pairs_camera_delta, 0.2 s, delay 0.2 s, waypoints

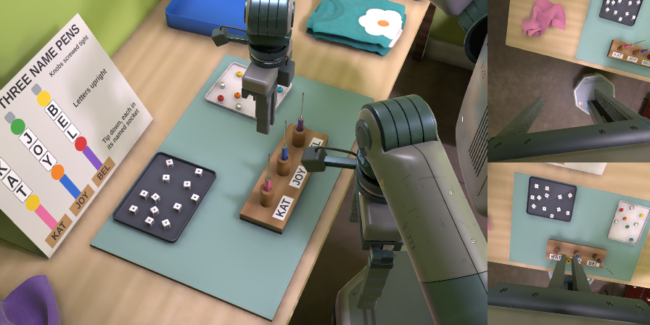R 42 -76 1213, 0 63 78, 38 -72 58, 15. L 166 131 887, 0 64 77, 3 -77 64, 128. Base. Camera 1098, 0 -64 -77

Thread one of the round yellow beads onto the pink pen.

R: position x=+0 y=+34 z=-39 rotation rx=-0.5 ry=-0.1 rz=-0.1 grip=-3 | L: position x=+0 y=-1 z=+0 rotation rx=+0.0 ry=+0.0 rz=+0.0 | base forward=+0 left=+0 turn_left=+0.0
